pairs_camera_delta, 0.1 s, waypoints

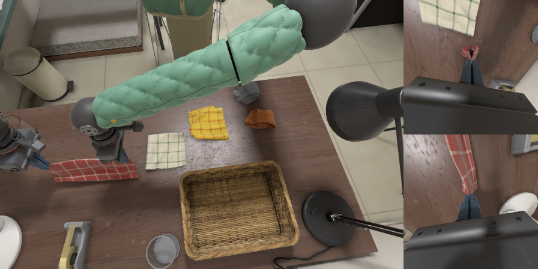R -496 95 639, 3 55 83, 8 83 -56, 2. L -249 74 645, 2 56 83, 8 83 -56, 3. Base. Camera 740, -1 -40 -92

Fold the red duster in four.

R: position x=+3 y=-20 z=+34 rotation rx=-7.5 ry=+0.8 rz=-0.3 grip=-1 | L: position x=+2 y=-20 z=+32 rotation rx=-7.5 ry=+1.0 rz=-0.3 grip=+1 | base forward=+0 left=+0 turn_left=+0.0
